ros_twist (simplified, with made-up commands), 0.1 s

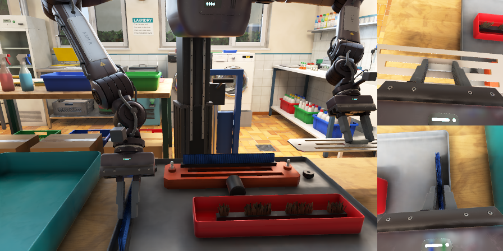R 504 -400 42, 57 -17 -81, -28 -96 0, 16. L 532 229 128, 58 -20 -79, -33 -94 0, 49. Base. Camera 945 -440 366, -88 35 -31, 37 93 0

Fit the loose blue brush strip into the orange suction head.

right_twist: {linear: {x: 0.000, y: 0.000, z: 0.000}, angular: {x: 0.00, y: 0.00, z: 0.00}}
right_gripper: {position: 0.009}
left_twist: {linear: {x: 0.000, y: 0.000, z: 0.000}, angular: {x: 0.00, y: 0.00, z: 0.00}}
left_gripper: {position: 0.039}
cmd_vel: {linear: {x: 0.000, y: 0.000}, angular: {z: 0.00}}
